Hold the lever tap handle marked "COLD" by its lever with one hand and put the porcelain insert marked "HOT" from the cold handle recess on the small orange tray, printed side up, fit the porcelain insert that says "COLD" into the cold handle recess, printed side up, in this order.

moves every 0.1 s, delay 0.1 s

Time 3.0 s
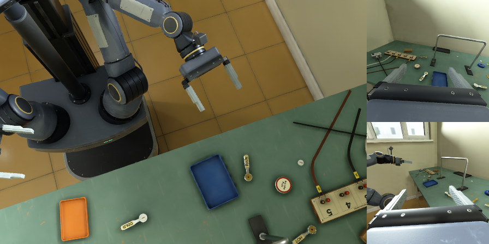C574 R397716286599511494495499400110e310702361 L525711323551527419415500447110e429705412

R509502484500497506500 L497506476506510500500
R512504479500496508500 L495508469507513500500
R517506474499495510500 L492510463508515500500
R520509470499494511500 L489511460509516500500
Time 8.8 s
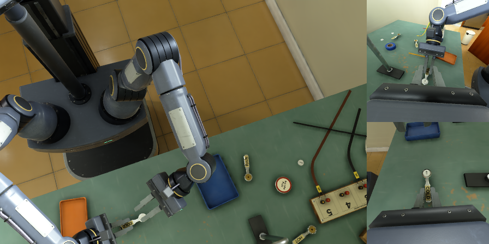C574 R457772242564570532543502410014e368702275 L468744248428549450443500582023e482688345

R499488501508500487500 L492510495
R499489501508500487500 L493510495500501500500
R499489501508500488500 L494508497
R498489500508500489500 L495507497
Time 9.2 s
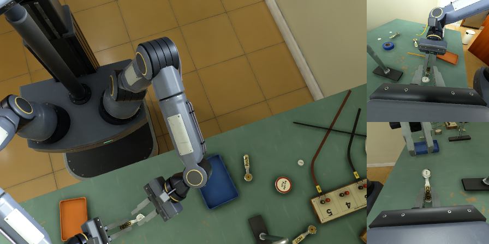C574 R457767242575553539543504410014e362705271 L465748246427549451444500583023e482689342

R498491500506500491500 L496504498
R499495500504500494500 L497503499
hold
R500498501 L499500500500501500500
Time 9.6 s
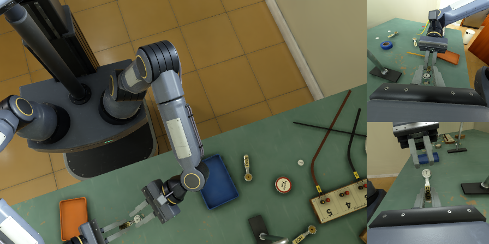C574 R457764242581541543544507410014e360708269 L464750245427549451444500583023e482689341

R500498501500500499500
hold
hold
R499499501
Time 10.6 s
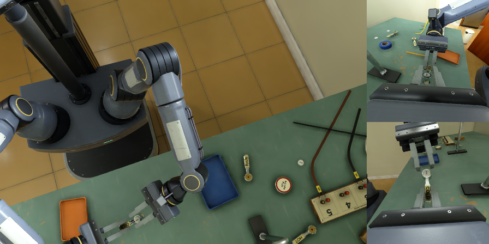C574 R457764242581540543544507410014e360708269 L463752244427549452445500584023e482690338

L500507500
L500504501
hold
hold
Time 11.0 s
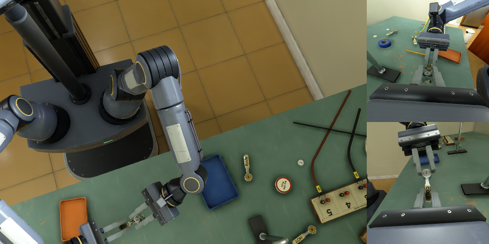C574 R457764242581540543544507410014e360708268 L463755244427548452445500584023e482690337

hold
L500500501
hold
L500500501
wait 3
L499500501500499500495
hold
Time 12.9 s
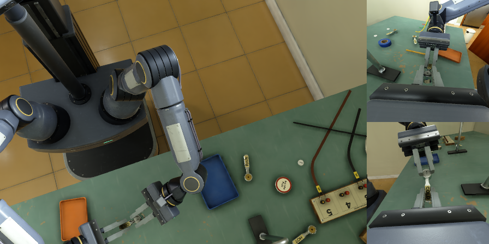C574 R457764242581541543544507410014e360708269 L464755244427549452445500583019e482690338

hold
hold
L500499501
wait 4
L499499500
L499498500
hold
L499497501
L498497500
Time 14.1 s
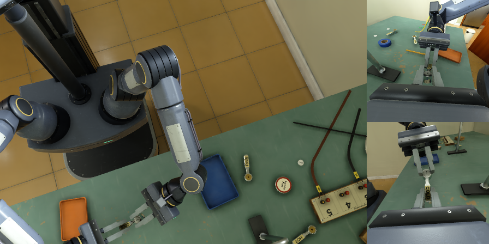C574 R457764242581540543544507410014e360708269 L464755244427549452445500583019e482690338

L498495500
L498494500
L498490500
R498499500 L500487501
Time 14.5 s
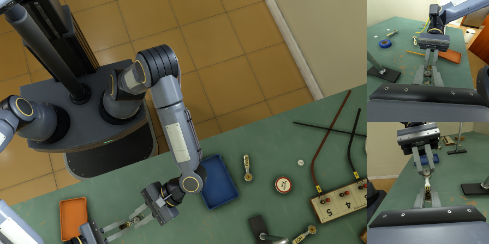C574 R457764242581540543544507410014e360708269 L463753244427549452445500583019e482689339

R492499497 L503484504
R483498493 L504483507500500499500
R470495489498500503500 L494486506
R460490488496500506500 L480491504501499499500
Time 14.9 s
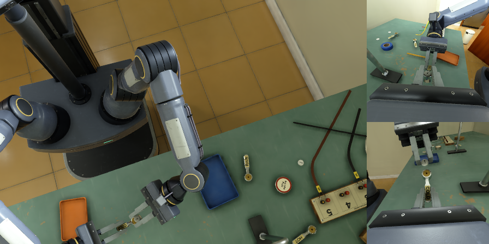C574 R452764240581541543544507410014e357707269 L464747245428549452444500583019e481688342

R455479490494500509500 L469498502501499499500
R455471495493500511500 L466504501501499498500
R455467499491500513500 L465509500
R453468501491500513500 L464510500501499499500
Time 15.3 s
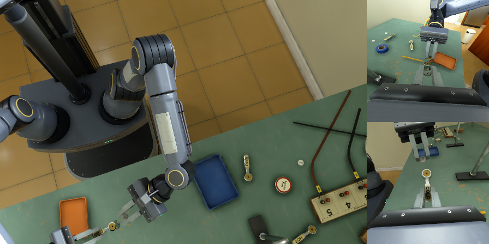C574 R434755236574555538543504410014e349698279 L452747245429551452444500583019e479687345

R449474501492499513500 L465511500501499499500
R445482500492499513500 L465511500501499498500
R443490499492500512500 L466512499501499498500
R442494499493500511500 L465512499501499498500
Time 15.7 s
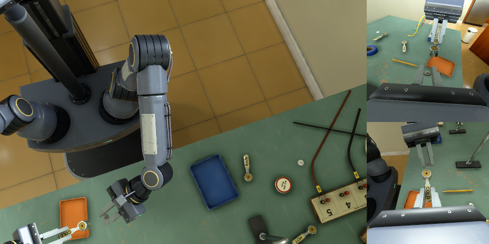C574 R413746236562572530543501410014e342692290 L437752245431553451442500582019e477687344

R446496499496500507500 L466513499
R452496500 L467514500501500499500
R464497500 L471515500501499499500
R476498501 L473515500501499499500
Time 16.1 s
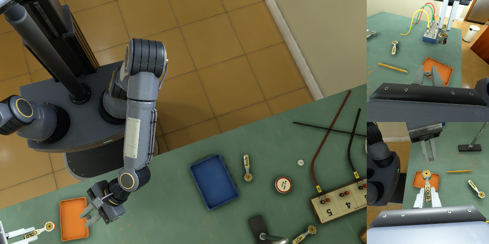C574 R391744236557578526542500409014e337691296 L423758244432556452442500581019e474687339

R489498501 L478515500
L481514501500500499500
L486513501
L489511501500500499500
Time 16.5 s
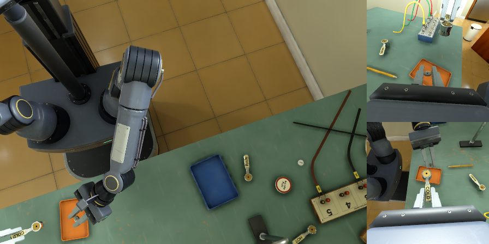C574 R387744235556578527543500410014e336691296 L414764244433557452441500581019e472687335

L493509501
L496506501
L498503501
hold
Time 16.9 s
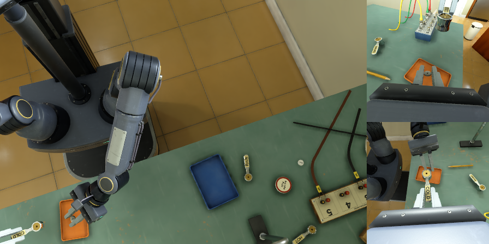C574 R387744236556578527543500410014e336691296 L412768244434557452441500581019e472688332

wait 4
R501500501 L501499501
hold
hold
hold
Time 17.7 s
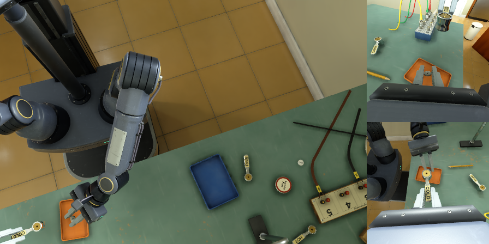C574 R387744235556578527543500410014e336691296 L412768244434557452441500581019e472688332

L500503501
L500506501
L500509501
L500510501
L500510501
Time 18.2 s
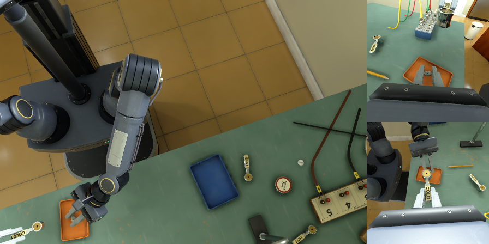C574 R387744235556578527543500410014e336691296 L412771244434557452441500581019e472689330

L500508501
L501506501
L500504501500500500510
L500502501
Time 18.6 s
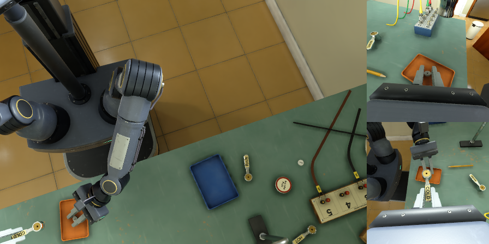C574 R387744235556578527543500410014e336691296 L412774244434557452441500581019e473690328

hold
hold
hold
hold
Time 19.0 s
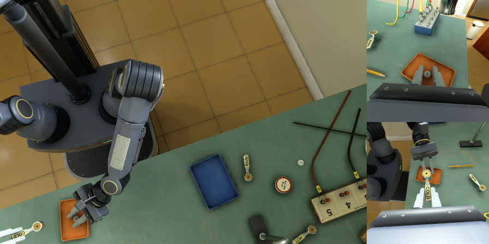C574 R387744235556578527543500410014e336691296 L412774244434557452441500581029e473690328

hold
hold
L502492501
L505483502500499500500
L515474505500497500500
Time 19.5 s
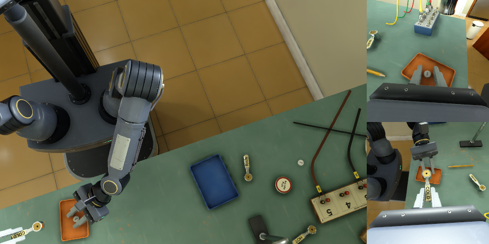C574 R387744235556578527543500410014e336691296 L412773244434557452441500581029e473689330

R501499501 L527470508501495500500
R505499501 L540471510502491500500
R511500502 L546476511503488500500
R518502502 L551483512503485500500
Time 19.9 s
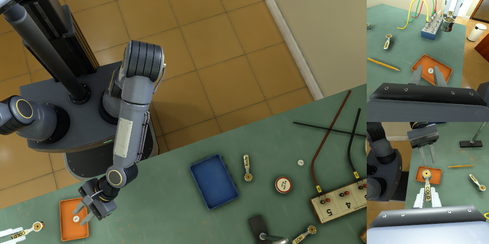C574 R389744235556578527543500410014e337691296 L425761247439558447433499575029e475686346

R524503502 L554489513503484500500
R530504501 L555495513503484500500
R536504501 L555498513503485499500
R542506502 L555499513503485499500
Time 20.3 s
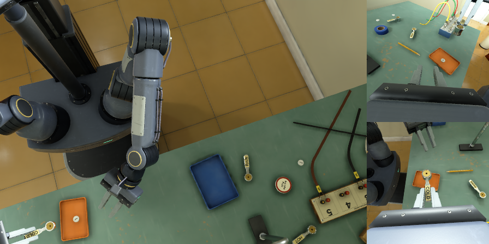C574 R399746236556578527543500410014e340691293 L447757252452561437419495558029e478686360

R547506503 L556500513503485499500
R549508503 L555501513503485500500
R551510503 L555500514503484500500
R551513504 L555500515503484499500
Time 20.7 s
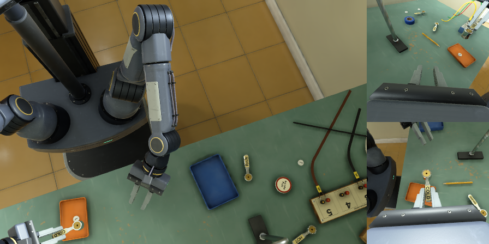C574 R419749236556578527543501410014e349693287 L470758257466564431408494539029e479687369

R551515506 L556500514503485499500
R549518507 L556500514503485500500
R547520508 L555500514503484500500
R543522508 L555500515503484499500
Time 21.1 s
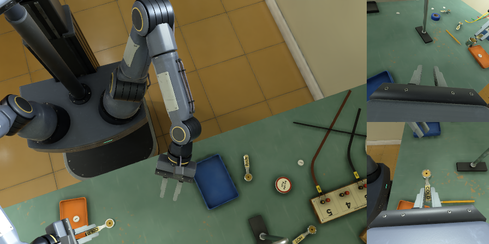C574 R440757238556578527543500410014e360696282 L494758263482567428402493517029e478687373

R538523507 L556500515503484499500
R529525506 L556500515503484499500
R519525506 L554500515503485499500
R510523505 L554499515503485500500
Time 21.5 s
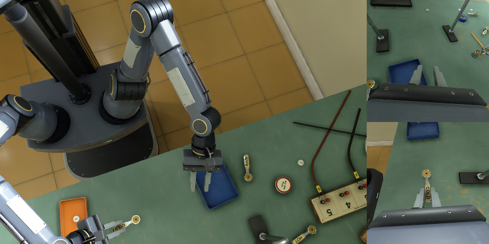C574 R455767241556578527543500410014e369700278 L517758269499570429400493494029e478687371

R504519503 L555500516503485500500
R501513501 L554500516503484499500
R500509501 L555500516503484499500
R499504501 L554499515503485499500
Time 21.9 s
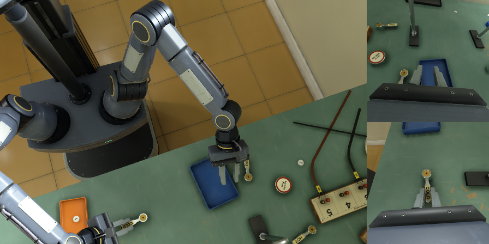C574 R457775242556578527543500409014e370702277 L541758275515573433404494472029e479687364

L554499516503485500500
L554499516503484500500e509504469
L556500517503483499500e511506465
L554501516503484499500
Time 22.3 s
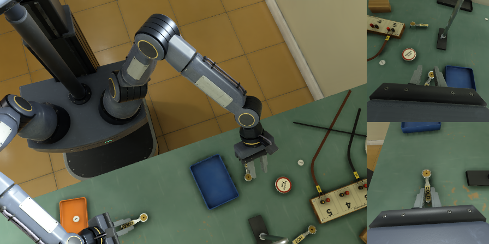C574 R457775242556578527543500410014e370702277 L564758282529576442413495451029e483688351

L554503517503485499500
L553508517503485499500
L551513516503485499500
L544519514502488499500
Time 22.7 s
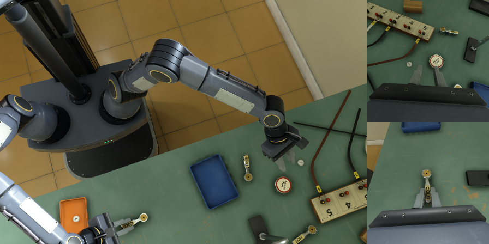C574 R457775242556578527543500410014e370702277 L586761288541578453425499434029e492695338

L536523511501493499500
L523519507
L514514505
L505506502
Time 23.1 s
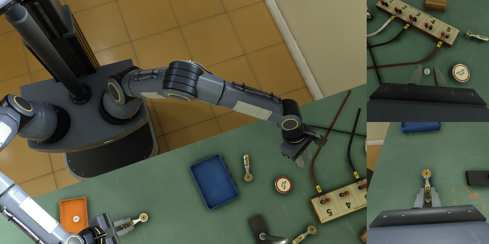C574 R457775242556578527543500410014e370702277 L600770292545579458431500427029e500702332

L501502501
hold
hold
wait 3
R498500500 L497498501
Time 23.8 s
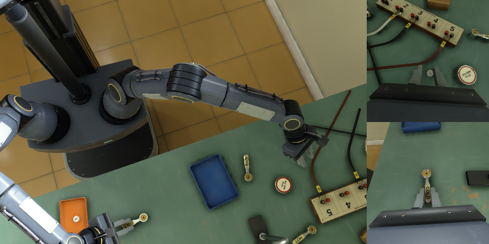C574 R457775242556578527543500410014e370702277 L601771292545579458431500427029e501702332

hold
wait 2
L499499500
L498500499
L497502499
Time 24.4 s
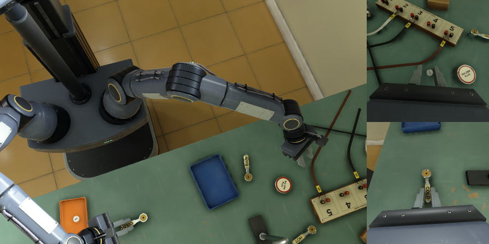C574 R457775242557578527543500410014e370702276 L601771292545579458431500427029e500702332

L497504499
L497504499
L497503499
L497503499
